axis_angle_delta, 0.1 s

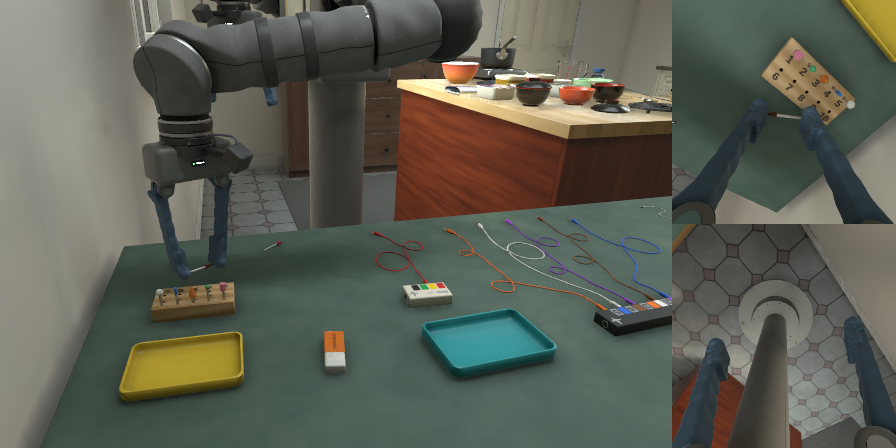R 290 178 211, 0 0 -100, 78 -62 0, 124. L 440 558 50, 2 2 -100, 94 34 3, 36. Camera 486 1137 336, -36 -85 -39, -92 39 1

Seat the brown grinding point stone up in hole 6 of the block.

right position: 0.0 0.0 0.0; rotation: -0.51 -0.85 -0.15 0.1
left position: -3.6 2.1 0.0; rotation: -0.02 -0.12 0.99 12.6; gripper: 3.5
